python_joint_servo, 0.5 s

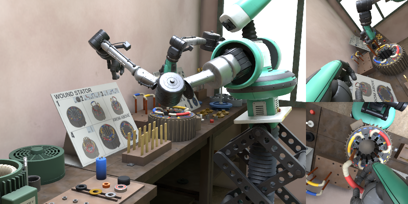R joints 113 18 -92 107 77 -99 -73, 486 -19 1025, 85 -33 -42, -40 12 -91, 0, tips 18 35 106, 19 56 108, 7 44 63, -10 42 56, -22 42 51. L joints 63 54 -18 79 111 -100 -57, 513 313 1061, 6 -28 -96, -16 94 -29, 13, tips 18 -27 106, 17 -67 108, 6 -43 74, -10 -40 66, -22 -39 60. Torso joints 219. Base. Camera -332 1619 1250, 46 -87 -18, -88 -47 1
right.servo_j([1.966, 0.307, -1.600, 1.871, 1.340, -1.733, -1.274])
right.gripper.move(0.000)
right.move_thumb(0.018, 0.035, 0.106)
right.move_index(0.019, 0.056, 0.108)
right.move_middle(0.007, 0.044, 0.063)
right.move_ring(-0.010, 0.042, 0.056)
right.move_little(-0.022, 0.042, 0.051)
left.servo_j([1.099, 0.949, -0.319, 1.382, 1.931, -1.753, -0.998])
left.gripper.move(0.013)
left.move_thumb(0.018, -0.027, 0.106)
left.move_index(0.017, -0.067, 0.108)
left.move_middle(0.006, -0.043, 0.074)
left.move_ring(-0.010, -0.040, 0.066)
left.move_little(-0.022, -0.039, 0.060)
torso.move(0.219)
base.move(0.000, 0.000, 0.000)

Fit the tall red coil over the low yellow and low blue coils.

right.servo_j([1.958, 0.315, -1.633, 1.909, 1.281, -1.718, -1.251])
right.move_thumb(0.020, 0.052, 0.096)
right.move_index(0.022, 0.038, 0.095)
left.move_index(0.017, -0.067, 0.107)
left.move_ring(-0.010, -0.040, 0.065)
left.move_little(-0.021, -0.039, 0.059)
